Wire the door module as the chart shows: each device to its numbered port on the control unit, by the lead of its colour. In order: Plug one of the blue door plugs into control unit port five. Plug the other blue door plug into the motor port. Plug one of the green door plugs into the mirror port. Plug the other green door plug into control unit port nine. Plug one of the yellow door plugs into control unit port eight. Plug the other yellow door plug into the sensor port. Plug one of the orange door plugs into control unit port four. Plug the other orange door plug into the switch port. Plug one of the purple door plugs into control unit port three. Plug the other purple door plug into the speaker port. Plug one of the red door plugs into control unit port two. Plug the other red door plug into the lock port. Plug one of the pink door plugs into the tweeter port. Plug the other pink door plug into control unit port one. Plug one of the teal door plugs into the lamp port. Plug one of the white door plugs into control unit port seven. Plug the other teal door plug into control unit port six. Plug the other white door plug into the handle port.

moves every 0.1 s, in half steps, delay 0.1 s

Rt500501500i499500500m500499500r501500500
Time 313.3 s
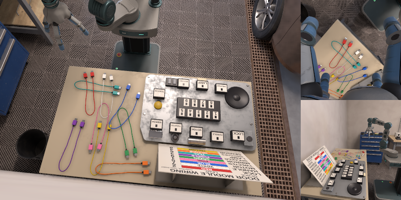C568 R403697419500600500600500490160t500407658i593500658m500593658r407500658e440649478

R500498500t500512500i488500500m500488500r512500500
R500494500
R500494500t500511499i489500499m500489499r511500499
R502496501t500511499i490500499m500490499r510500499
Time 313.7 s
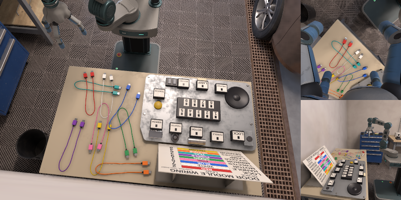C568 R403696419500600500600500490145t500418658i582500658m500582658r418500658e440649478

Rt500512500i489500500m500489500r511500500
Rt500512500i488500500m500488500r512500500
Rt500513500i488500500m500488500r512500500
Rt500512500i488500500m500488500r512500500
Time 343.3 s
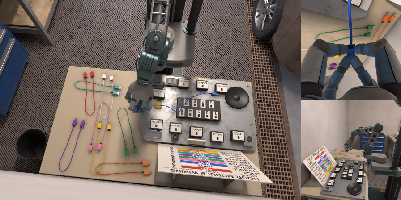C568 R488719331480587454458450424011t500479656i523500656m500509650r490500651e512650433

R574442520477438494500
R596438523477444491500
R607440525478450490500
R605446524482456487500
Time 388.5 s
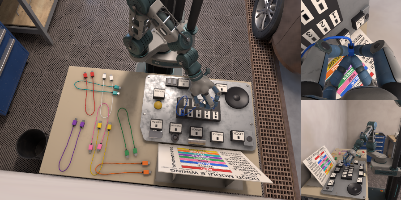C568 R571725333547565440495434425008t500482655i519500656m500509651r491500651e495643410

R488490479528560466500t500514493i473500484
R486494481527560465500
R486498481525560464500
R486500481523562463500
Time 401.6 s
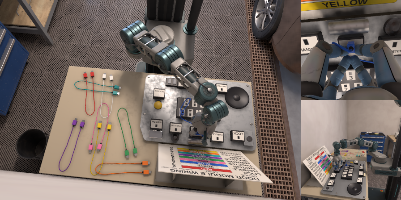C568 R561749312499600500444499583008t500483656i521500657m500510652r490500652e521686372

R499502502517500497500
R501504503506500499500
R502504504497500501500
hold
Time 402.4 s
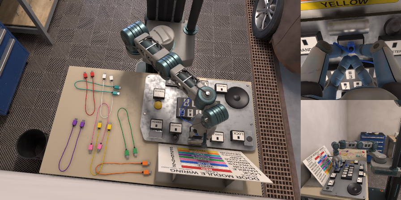C568 R561749312498600502443497582008t500483656i520500657m500510652r490500652e522695369

Rm500479485r521500485
R501504503t500520488i465500477
R501508503m500479485r521500485
R502514501e503516499
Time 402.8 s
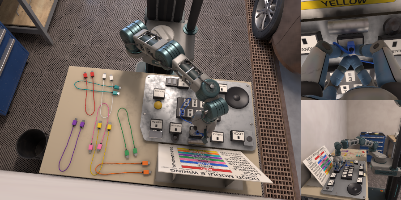C568 R561749313497600495443502582006t500484655i520500657m500509651r491500651e522683375

R500518500e502526501
R501518498e503526499
R500518500e504524498
R501520498
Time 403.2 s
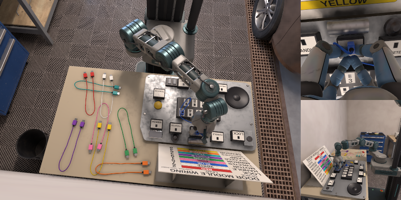C568 R561751313497600495443503582005t500484655i520500657m500509651r491500651e522686375

R501522498
hold
hold
R501516498e501520498
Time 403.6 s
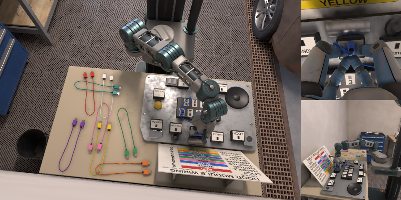C568 R561752313497600495443503582005t500484655i520500657m500509651r491500651e523687375

R500518500e503528499
R502518501e504524498
R502518501e504522498
hold
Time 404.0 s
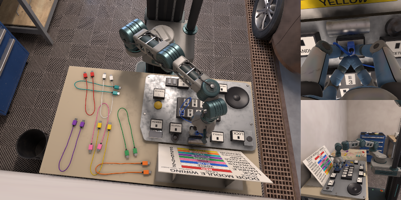C568 R561752313497600494443503582005t500484655i520500657m500509651r491500651e523689375

hold
hold
R500510500
R500502500
R500498500e505510496
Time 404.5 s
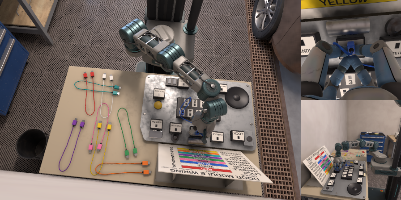C568 R561752313497600494443503582005t500484655i520500657m500509651r491500651e523689375

R500496500
R500496500
hold
hold
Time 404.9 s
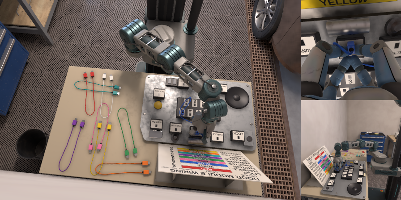C568 R561752313497600495443502582006t500484655i520500657m500509651r491500651e524690375

Rt500517491i468500480m500482488r518500488
Rt500506496i483500490m500497497r504500497
Rt500492501i502500498m500514504r486500504
Rt500488502i509500500m500520506r480500506
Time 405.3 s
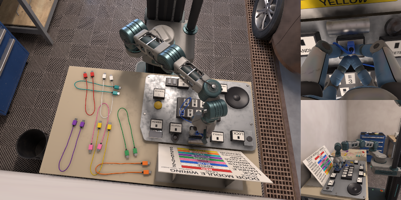C568 R561752313497600495443502582009t500482655i521500657m500510652r490500652e524690375

Rt500487502i509500500
Rt500490502i508500501
Rt500493502i503500501
Rt500496501
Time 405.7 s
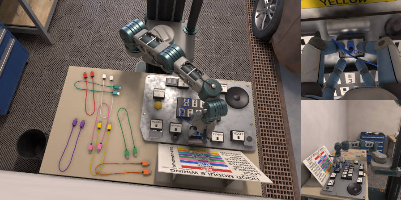C568 R561751313497600495443502582042t500468658i530500657m500529658r471500658e524690375

Ri499500500
Rt500499500
Rt500501500
hold
Rt500501500
Rt500501500
R500498500t500500501i501500500m500502500r499500500
R500482500498500499500t500499500e507494500
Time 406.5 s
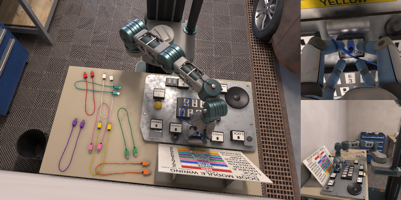C568 R561751313497600495443502582041t500469658i530500657m500529658r471500658e524690375

R500460500497500498500t500499500r499500500e508482503
R500424500493498493500e492454512
R489398498490494493500e480428518
R458402490488474499500t500501500
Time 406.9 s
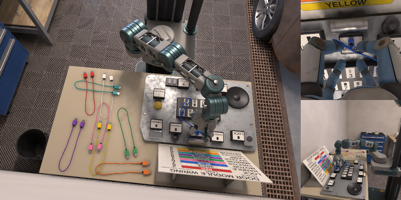C568 R561743313499600493443506582043t500469658i531500657m500531658r470500658e524686376

R432432482490452508500
R427462479492438512500
R436480483491432513500
R445488484490428515500
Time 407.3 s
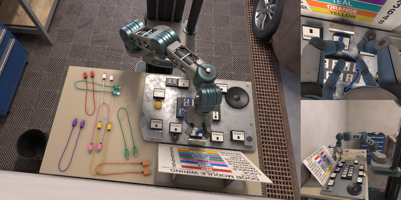C568 R550727310500599485421509561042t500469658i531500657m500531658r470500658e515670380

R449492486491428513500
R447494485491428513500
R447494485490428515500
R447494485490430515500
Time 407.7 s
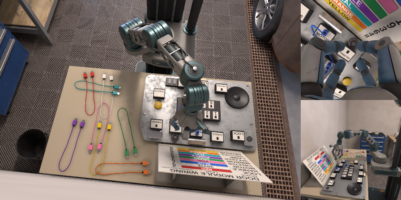C568 R538726307500598478401502512042t500470658i531500657m500531658r470500658e507664384

R445496484489430516500
R443498485487430515500
R443498485487430515500
R440500485486430517500
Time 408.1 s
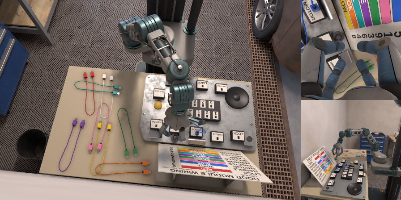C568 R525725303502595469411488456042t500470658i531500657m500531658r470500658e497659390

R441500483484430520500
R438500484481432521500
R438500484481432521500
R436504483481434524500
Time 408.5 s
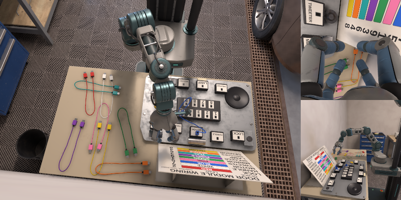C568 R513725299506591460447469421042t500470658i531500657m500531658r470500658e489657395

R436506483479436527500
R436508483478436528500e468510522
R434508483477436530500
R432514482477438533500
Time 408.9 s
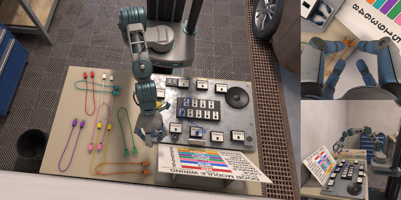C568 R501726296509587451489452413042t500470658i531500657m500531658r470500658e484658398

R433520481476440535500
R435526482477440537500
R434532483478442538500
R436544483479444541500
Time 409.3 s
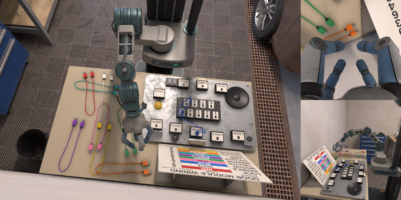C568 R487729292512581442540443428042t500470658i531500657m500531658r470500658e477661400

R439558482480446540500
R450572488487456530500
R464578489496470519500
R483564493500484510500
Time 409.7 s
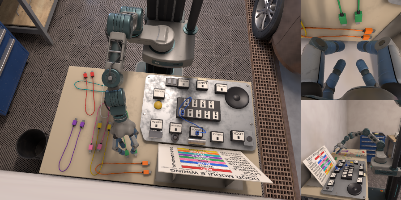C568 R474741288514576437576451458042t500470658i531500657m500531658r470500658e471667397

R495542497503494502500
R499520502
hold
hold
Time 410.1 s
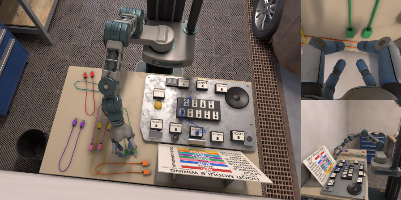C568 R472751288515578439581455463042t500470658i531500657m500531658r470500658e468671392

hold
hold
R499510494501502503500
R501522488
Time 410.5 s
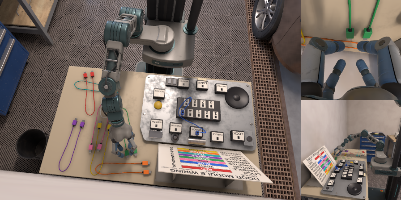C568 R472751288515578439581455462042t500470658i531500657m500531658r470500658e468671392

R504532488502502504500e506524487
R501534491501502506500e506528492
R501528498e505520493
R503524499
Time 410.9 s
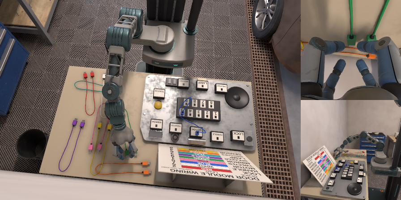C568 R472758285512579439582458461042t500470658i531500657m500531658r470500658e470676389

R500522500
R500514500t500507500i494500500m500494500r506500500
R499508502t500513500i488500500m500487500r512500500
R498504503t500513500i488500500m500487500r512500500
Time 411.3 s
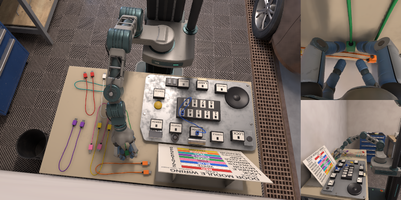C568 R472761285511579439582458461031t500476658i526500658m500525658r475500658e470677389

R498504503t500501499i499500499m500497499r502500499
Rt500507494i489500493m500493494r508500494
R501506503t500515491i479500488m500484489r517500489
Rt500519489i473500484m500477485r523500485
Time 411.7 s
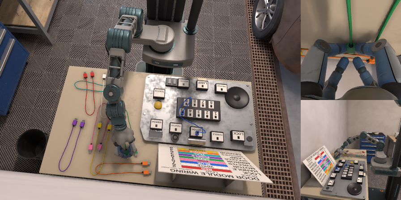C568 R472762286512579439582458461017t500478657i523500656m500514653r487500653e470677389

Ri473500485m500483490r517500490
R500500500t500517491m500488493r512500493
hold
hold
R500490500
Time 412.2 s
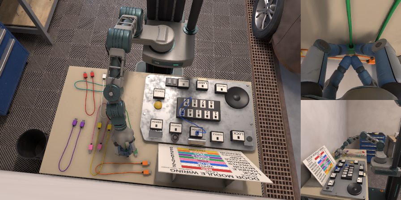C568 R472762286511579439582458461011t500479656i523500656m500510651r491500651e470677389

R500476500499502497500
R501452503500510486500
R501434506505520475500
R503432509513528460500
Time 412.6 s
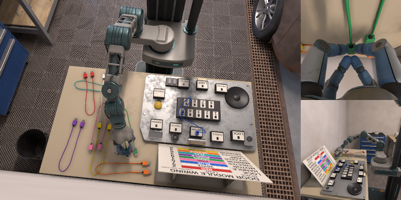C568 R472753287514578439574451455011t500479656i523500656m500510651r491500651e469673392

R509440511522534450500
R510448517528540446500
R515452525532540447500
R520460531535540449500
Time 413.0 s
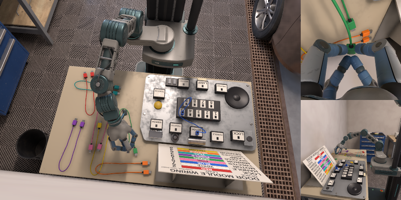C568 R474743290526580446543440432011t500479656i523500656m500510651r491500651e466669392

R522468535539540451500
R524478539541540455500
R526484543544540457500
R528490541547540460500e489498485
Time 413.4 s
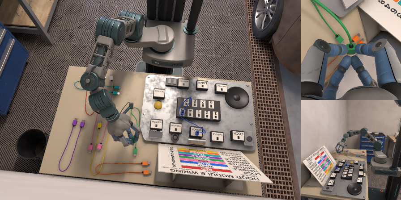C568 R479737298540582458500455411011t500479656i523500656m500510651r491500651e462665391

R528498541548540463500t500516492i473501484m500488492r512500492e488502479
R528502541551540465500
R526502543553540466500
R526504540553542469500
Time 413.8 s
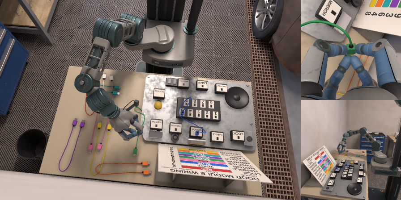C568 R485736307551582473465492407011t500479656i523500656m500510651r491500651e460664388

R526506540554540471500
R530512545553538473500
R530518545550532476500
R522520535537520482500i472501484
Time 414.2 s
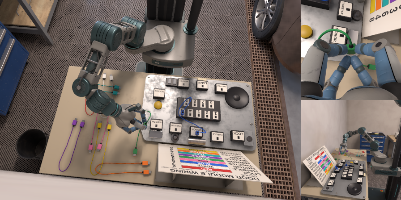C568 R491738316562577487442534426011t500479656i523500656m500510651r491500651e459664384

R512520521521508490500
R506514509508502496500
Ri472501483
Ri472501483
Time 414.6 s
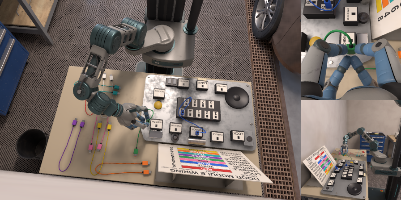C568 R494741320566574493440547435011t500479656i523500656m500510651r491500651e458665381

Ri472501483
Ri472501483
Ri472501483
Ri472502483
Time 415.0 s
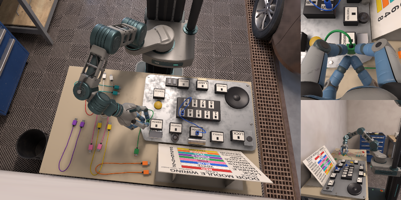C568 R494741320566574493440547435011t500479656i523500656m500510651r491500651e458665381

Ri472502483
Ri472502483
Ri472502483
Ri472502483
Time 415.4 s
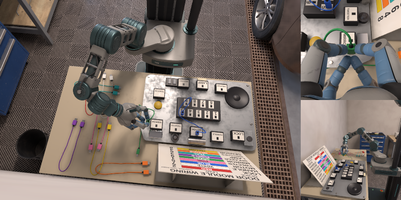C568 R494741320566574493440547435011t500479656i523500656m500510651r491500651e458665381

R503500499t500514494i474502485m500490494r510500494
R516500499503502499500t500512495i476502487m500492496r508500496
R530502499t500511495i478502488m500494496r506500496
R543504498503502499500i479502489m500494497r506500497e520496502
R546506497500504500500t500511495i479502489m500495497r505500497e521496505
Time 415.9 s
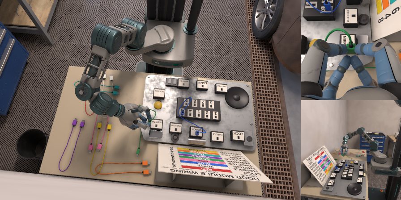C568 R497741320567574493440548436012t500479656i523500656m500510651r490500651e460664381

R540512498500504500500i480502489
R532518500503504499500t500510496i480502490m500495497r504500497
R517526500i480502490m500496497
R506528499i480502490
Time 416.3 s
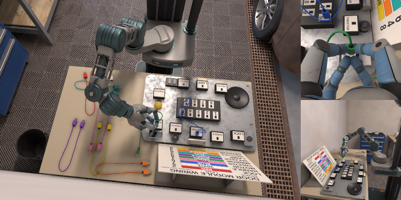C568 R506744320567574493438549439013t500478657i523500656m500510651r490500651e464664380

R500524500i481502490
R500520500i481502490m500496498r504500498
R500516500i481502490
R500512500i481502490
